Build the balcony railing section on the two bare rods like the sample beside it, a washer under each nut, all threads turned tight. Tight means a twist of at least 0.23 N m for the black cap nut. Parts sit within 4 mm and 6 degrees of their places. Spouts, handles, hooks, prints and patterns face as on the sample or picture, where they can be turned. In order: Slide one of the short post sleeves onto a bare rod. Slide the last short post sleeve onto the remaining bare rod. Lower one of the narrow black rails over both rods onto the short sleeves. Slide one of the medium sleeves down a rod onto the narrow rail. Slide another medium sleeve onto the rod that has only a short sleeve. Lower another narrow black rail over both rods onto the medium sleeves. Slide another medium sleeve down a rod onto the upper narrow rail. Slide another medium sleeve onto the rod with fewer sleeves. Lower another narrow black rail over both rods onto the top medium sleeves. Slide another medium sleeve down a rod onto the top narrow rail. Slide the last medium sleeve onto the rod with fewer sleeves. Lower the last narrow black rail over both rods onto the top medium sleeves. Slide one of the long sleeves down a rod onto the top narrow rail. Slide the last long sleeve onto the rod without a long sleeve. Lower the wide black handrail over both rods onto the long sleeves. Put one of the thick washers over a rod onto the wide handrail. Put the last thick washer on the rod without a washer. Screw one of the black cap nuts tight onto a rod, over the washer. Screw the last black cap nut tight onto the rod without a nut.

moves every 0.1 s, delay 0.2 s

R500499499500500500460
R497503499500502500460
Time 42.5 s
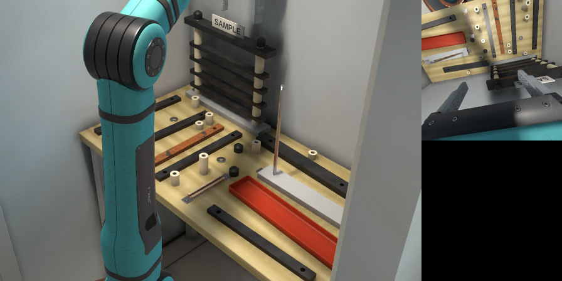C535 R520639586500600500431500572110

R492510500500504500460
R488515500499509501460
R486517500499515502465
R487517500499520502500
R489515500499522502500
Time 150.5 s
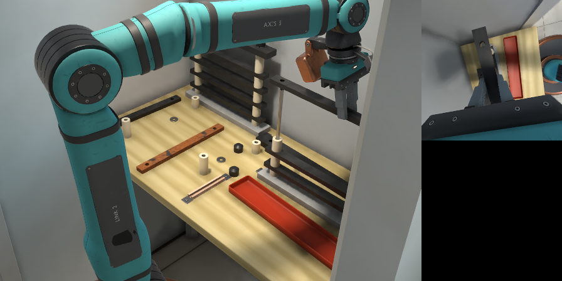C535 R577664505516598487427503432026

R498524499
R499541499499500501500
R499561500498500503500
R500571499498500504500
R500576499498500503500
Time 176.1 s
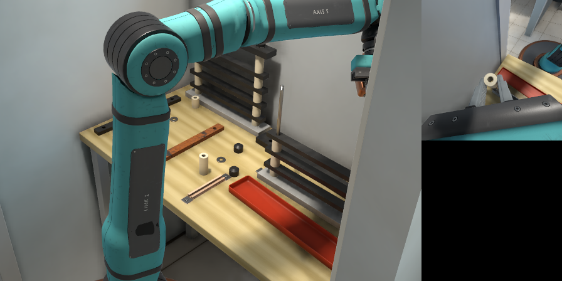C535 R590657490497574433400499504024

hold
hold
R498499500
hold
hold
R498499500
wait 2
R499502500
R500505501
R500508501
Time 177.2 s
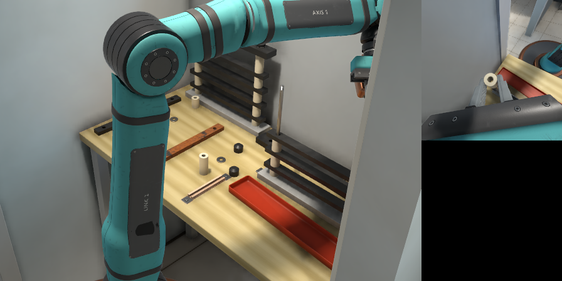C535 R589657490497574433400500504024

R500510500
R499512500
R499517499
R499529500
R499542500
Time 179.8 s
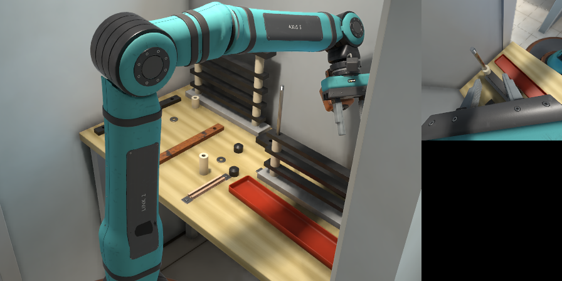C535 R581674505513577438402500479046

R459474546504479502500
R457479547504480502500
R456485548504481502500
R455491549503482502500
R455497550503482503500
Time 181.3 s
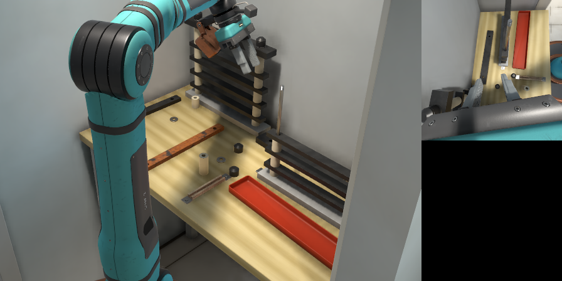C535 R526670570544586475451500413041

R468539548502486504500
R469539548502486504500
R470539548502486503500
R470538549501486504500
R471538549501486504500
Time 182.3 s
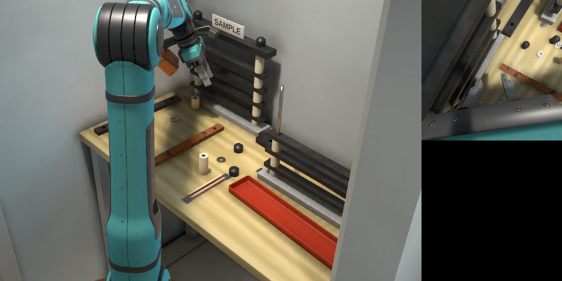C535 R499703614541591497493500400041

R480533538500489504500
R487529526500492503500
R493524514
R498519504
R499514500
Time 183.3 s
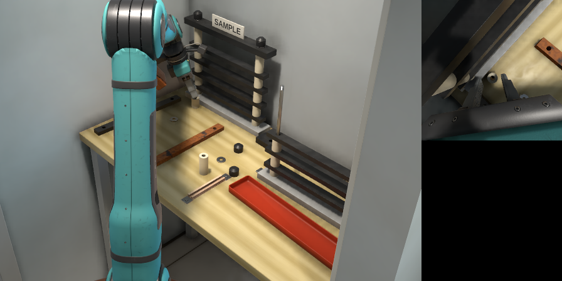C535 R488725635535593505513500401041

hold
hold
R501498499
R501498498
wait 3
R500508499
R500517498
R500522498
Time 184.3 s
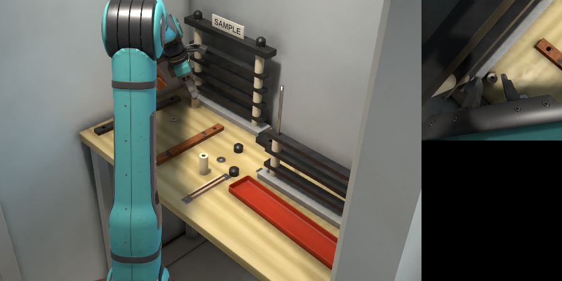C535 R488725635535593505513500401041

R500518498
R500510499
R499504499
hold
R500499499500500500460
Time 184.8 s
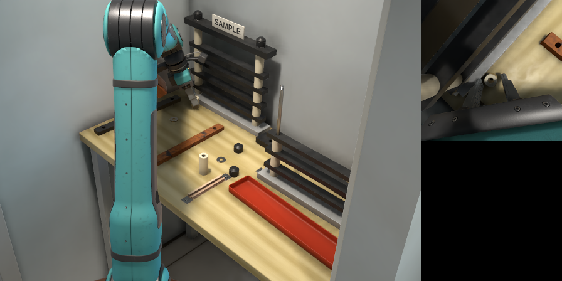C535 R488733635535593505513500401041

hold
hold
hold
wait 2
R501490496
R503480492
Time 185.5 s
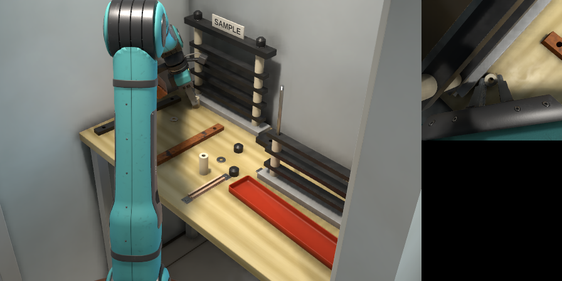C535 R488733635535593505513500401024

R508468481
R514462471
R519460461
R522460456500501500500
R523461453
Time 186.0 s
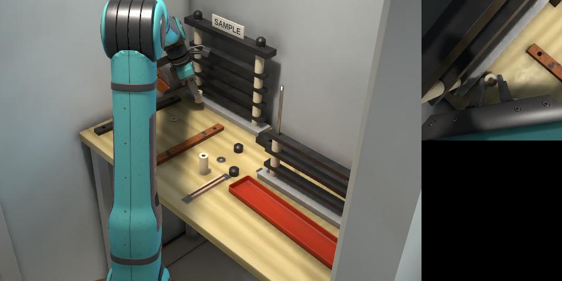C535 R492723628535593505514500401024

R523462452
R524463452
R525463453
R526463454
R527463454
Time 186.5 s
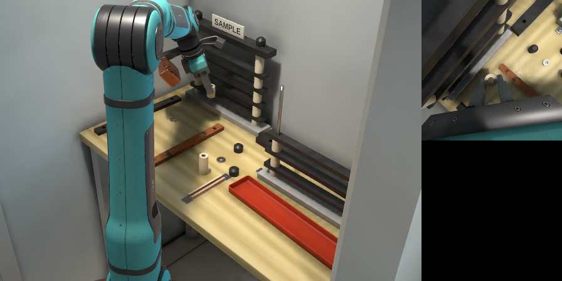C535 R502706607535594505513500401024

R527463454
R527462455
R527462455
R528462455
R528462454
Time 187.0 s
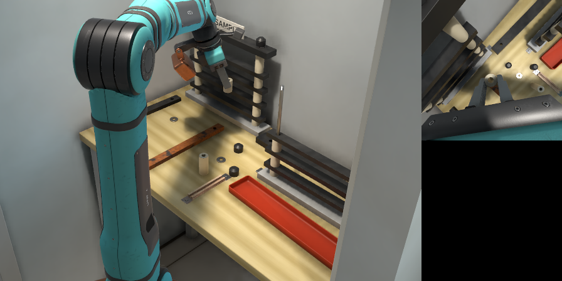C535 R514690587535594505513500401024

R528462454500500499500
R528463454
R527463455
R527464455
R527464454
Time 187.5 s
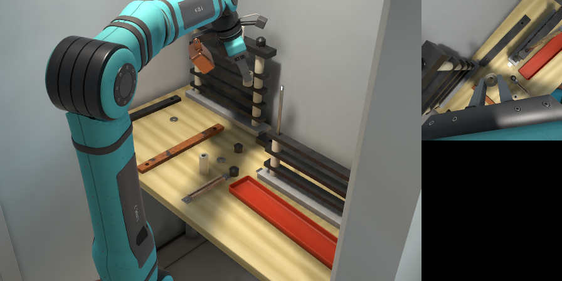C535 R526674567535593505513501401024

R528465454
R528467455
R525473459
R521481466
R514492477
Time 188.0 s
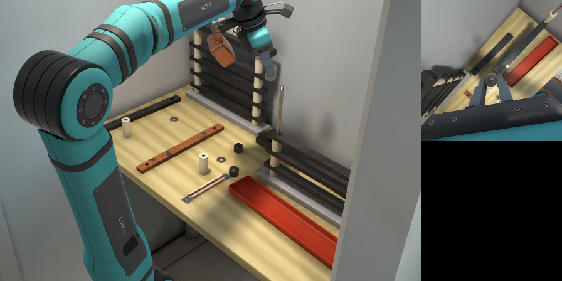C535 R539659547535593505513501401024

R508502487
R503506495
R500503498500499500500
hold
hold
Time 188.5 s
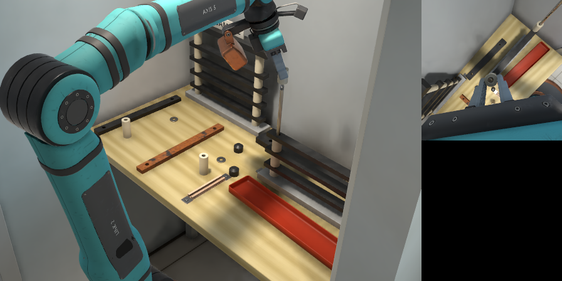C535 R544657539536593505513500401024

hold
hold
hold
R499500500
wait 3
R499502499
R498505500
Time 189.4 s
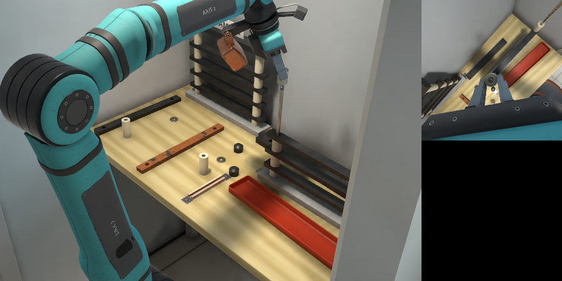C535 R544657539535593505514500401024

R498508500
R499510500
R500517499
R499527499
R499539499
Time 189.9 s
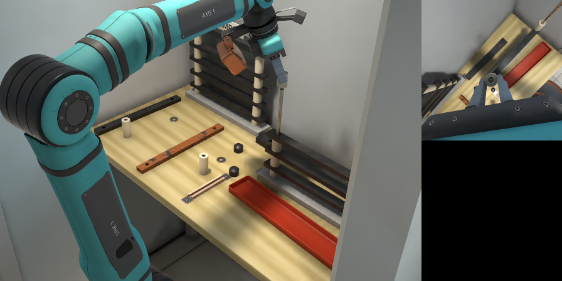C535 R543661539536593505514500401024

R499548499
R498554500
R498555500
R498548499
R498539499
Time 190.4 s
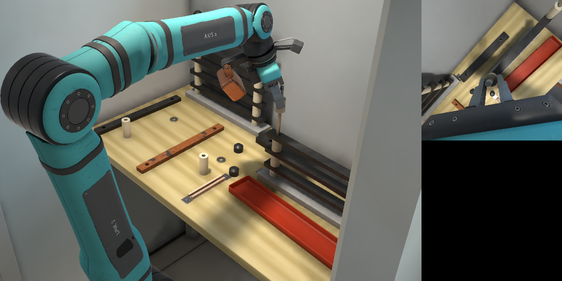C535 R544680539536593505514500401024

R498526499
R498516499500500500521
R498507500
hold
hold
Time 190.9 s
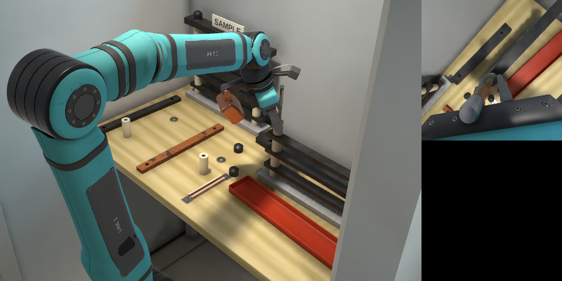C535 R544695539536593505514500401024

hold
hold
hold
R500498499
hold
hold
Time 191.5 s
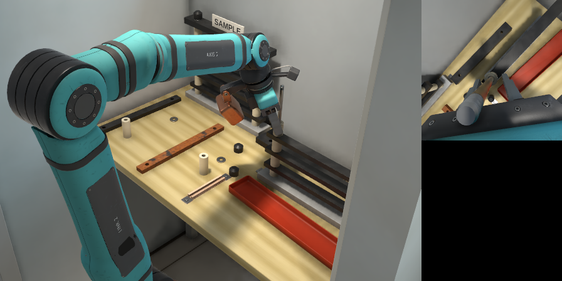C535 R543695540536593505514500401045

hold
R490499500
R480500502501499501500
R469501511501497501500
R464502521502494502500
R461505535502492502500
R460507545503490503500
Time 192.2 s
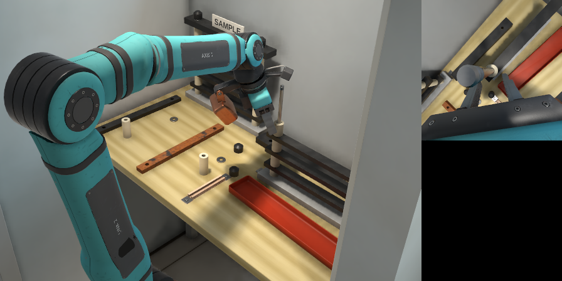C535 R538695541535593506515501401045

R459509552504489504500
R458510554504489504500
R457512553504489504500
R456513551504490504500
R455514549503491504500
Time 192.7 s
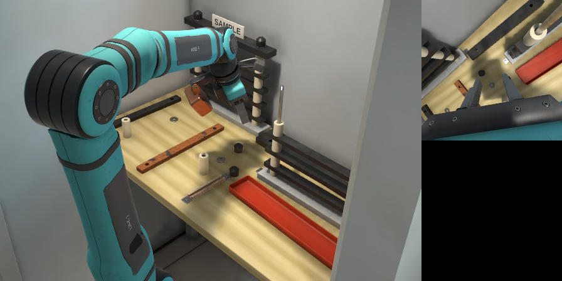C535 R520699560530594514529505404045

R454514548503491504500
R454516547503491504500
R453516547503492504460
R453516547503492504460
R453515547503492504460
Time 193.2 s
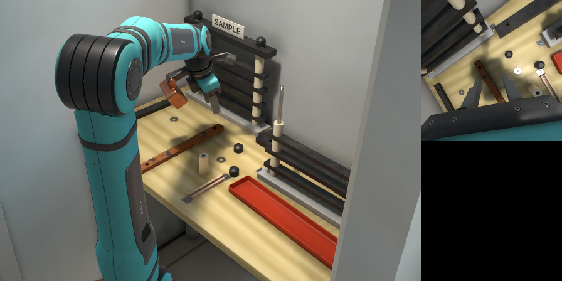C535 R501705582523595522542511410045

R454515547503491505478
R454514548503491505500
R454514549504491505500
R454514548504491505500
R454514548504491506500
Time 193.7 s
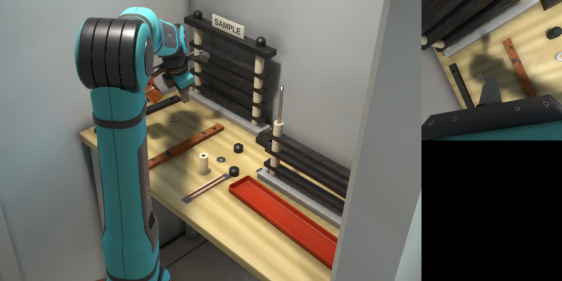C535 R480713603514595527551517416000

R455515547503491506500
R459517543503492506500
R465518537502493505500
R476519524
R487518513501498502500
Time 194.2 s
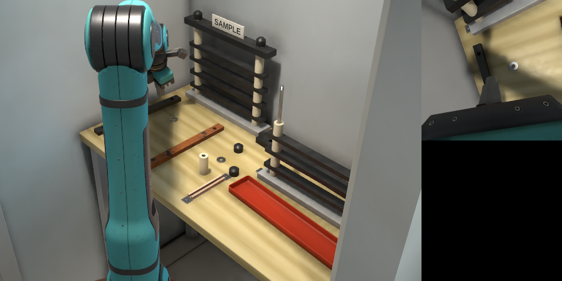C535 R460720624503595533560524424000

R496516504
R499513500
R500508500
hold
R500500499
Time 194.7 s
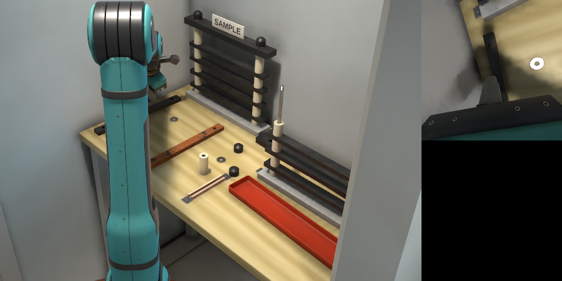C535 R454728631499594534562527427000

hold
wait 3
R501498498
hold
hold
hold
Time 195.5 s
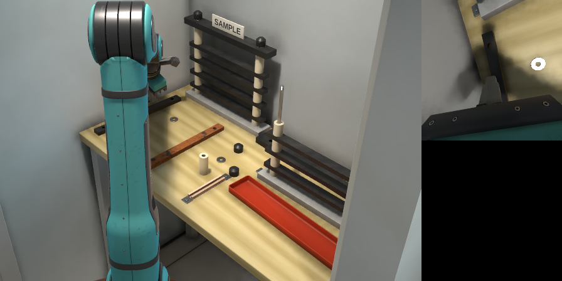C535 R454729631498594534562527427000

R500506499
R500512499
R501514499
R502510498501501500500
R504505495501503500500
R506501492501504500500
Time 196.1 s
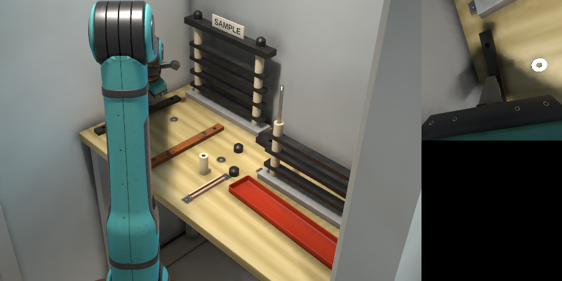C535 R454733631499594534562527427000

R507501490500506500500
R508501489500506500500
R508501489500506500500
R508501489500506500500
R507501490499506500500
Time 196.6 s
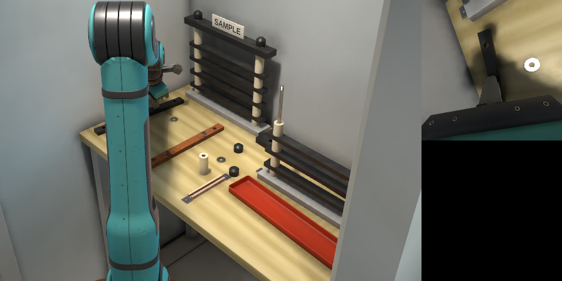C535 R456734628501594535557528423000

R506500491499505500500
R504494493498503499500
R501488495497501498540
R500488497493500495540
R499492497488500493533
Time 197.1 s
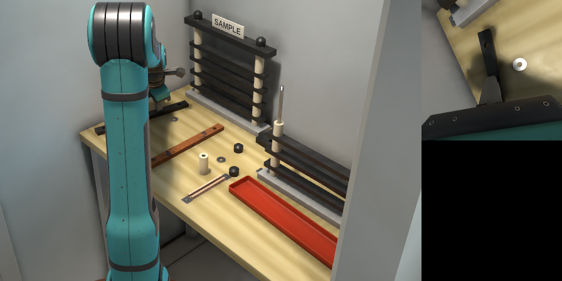C535 R459734624503594534551527418000

R500496498486500491500
R500497498486500491500
R500497498489500493500
R500498498493500495500
R501498498496500497500
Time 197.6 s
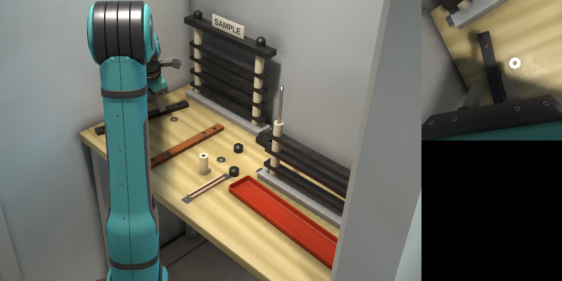C535 R459731624513597518553508416041

hold
hold
hold
R500507499
R500515499500501500500
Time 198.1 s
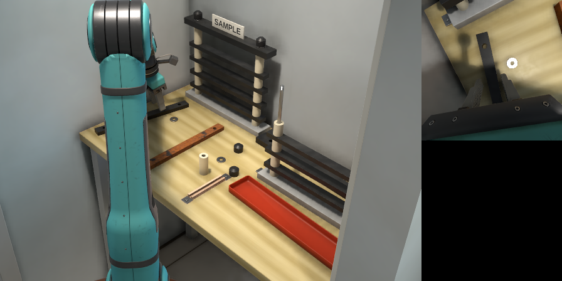C535 R459731623518598511553500415041

R500519499
R500516499
R500508499
hold
hold
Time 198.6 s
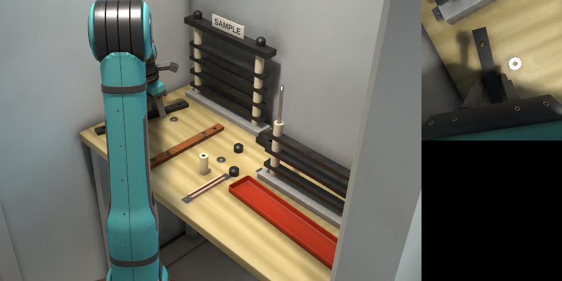C535 R459737623518598511553500415041

R500499499500500500460
hold
hold
hold
hold
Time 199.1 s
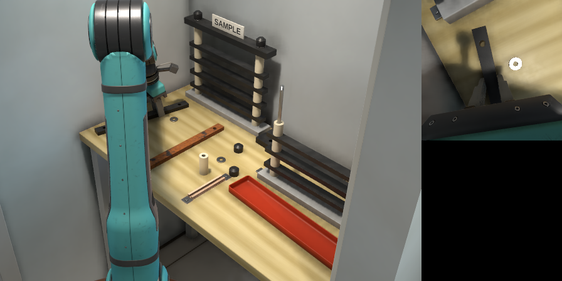C535 R459737623518598511553500415025

hold
R502489498501502500500
R505479495500504500500
R511467490500510500500
R518462485500516500500
R523460481500521500500
R526460478500522500500
R528461476500523500500
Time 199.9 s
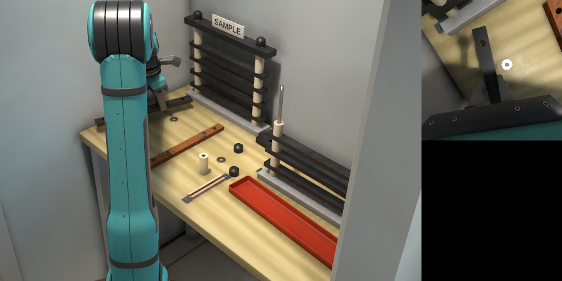C535 R463729621519598509543500410025

R531460475500523500500
R533459472500522500500
R535457470500522500500
R537457468500520500500
R539457467500519500500
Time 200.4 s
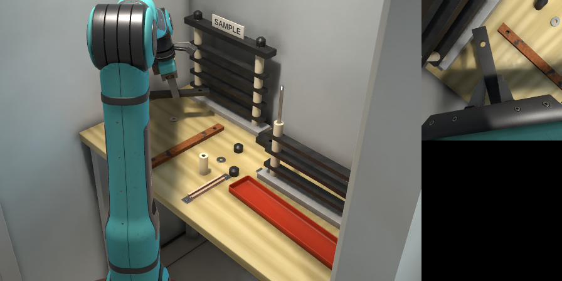C535 R476711611520598502510500400025

R540458465500516500500
R540459464500514499500
R540460464500512499500
R541461464499510499500
R542463463499508500500
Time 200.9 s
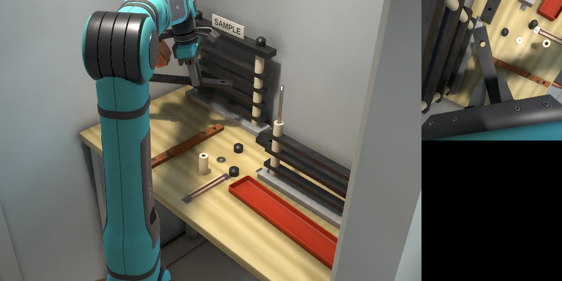C535 R493693596520598497482501402025

R542464462499507500500
R543466460500507500500
R543466460500507499500
R543468459500506499500
R543470458500506499500
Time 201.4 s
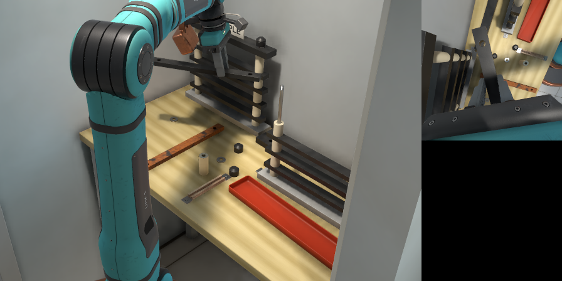C535 R511677580519598494468500405025

R544473457500507500500
R544475455500507500500
R544478454499508500500
R544481453499508499500
R544483452499509499500
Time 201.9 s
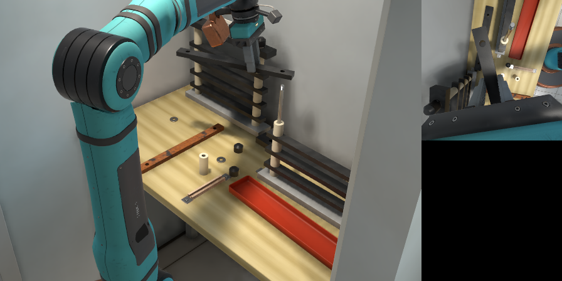C535 R531664561518598492458500409025

R543485451500509499500
R543488450500510499500
R542491449500510499500
R542494448499510500500
R541497447499510500500
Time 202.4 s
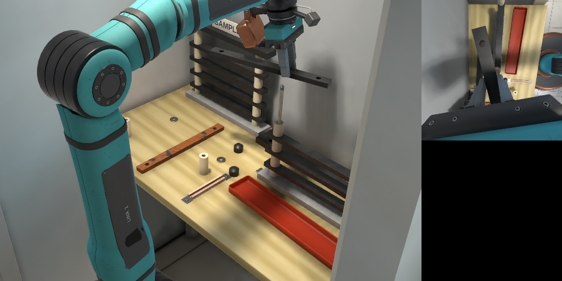C535 R550657540517598490446500416025

R540500447499511500500
R539502447499511499500
R535505452500510499500
R530509458500508499500
R520512472500505500500
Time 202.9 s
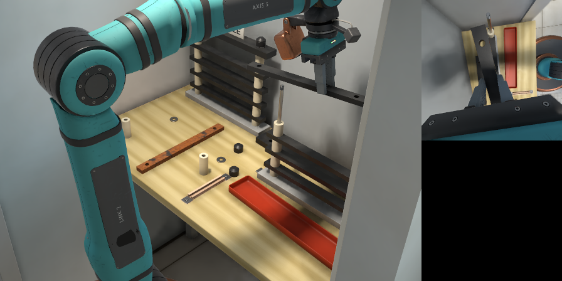C535 R568656516515598486433500426025

R511513485499503500500
R504509495
hold
hold
hold
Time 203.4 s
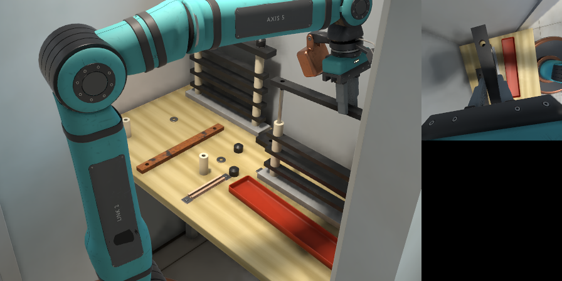C535 R577661505514598485427500432025

hold
hold
R499499500
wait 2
R498502500503500500500
R498505499505500501500
R498507499506500501500
R499507499505499501500
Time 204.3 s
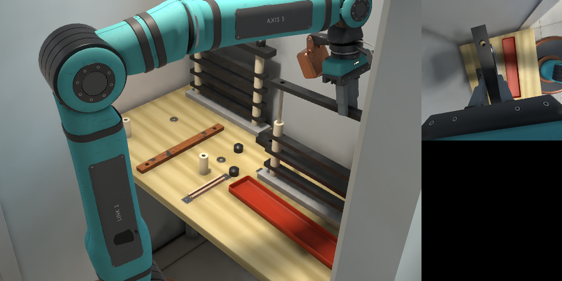C535 R577662505514598486427501432025

R499506500504499501500
R499506499
R499504499
R499503499500499500500
hold
